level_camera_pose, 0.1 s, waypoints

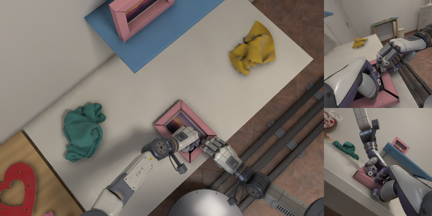R 165 1013 94, -54 69 49, -51 -73 46, 17, tips 15 36 123, 21 66 125, 4 69 126, -12 65 122, -27 61 109. L 130 1021 111, 38 91 -14, -67 17 -72, 0, tips 21 -44 80, 17 -46 124, 6 -44 74, -10 -40 66, -23 -39 60. Base. Camera 1816, 0 97 24, 100 0 0
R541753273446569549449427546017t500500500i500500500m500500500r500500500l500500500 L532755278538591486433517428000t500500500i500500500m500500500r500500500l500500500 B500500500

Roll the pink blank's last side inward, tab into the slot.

R541755274446570547448428546003t500501500i500495499m500495499r500497499 L532757278538591485433516427000i499496501l500500501 B500499500
